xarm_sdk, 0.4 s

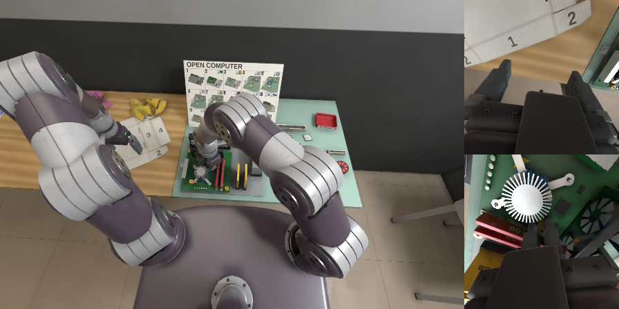R 371 111 45, 0 0 -100, 79 61 0, 14. L 369 426 152, 1 0 -100, 0 -100 0, 94. Base. Camera 9 6 808, 48 2 -88, 5 -100 0
right.set_servo_cartesian([371.2, 110.7, 45.0, -179.7, 0.0, 127.8])
right.set_gripper_position(125)
left.set_servo_cartesian([369.3, 425.6, 151.8, -179.9, -0.3, 0.0])
left.set_gripper_position(850)
base.move(0.0, 0.0, 0.0)

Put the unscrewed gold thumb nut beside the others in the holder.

right.set_servo_cartesian([371.0, 110.6, 47.0, -179.6, -0.1, 180.0])
right.set_gripper_position(0)
left.set_servo_cartesian([369.1, 425.7, 151.8, -179.8, -0.3, 0.0])
base.move(0.0, -0.1, 0.0)
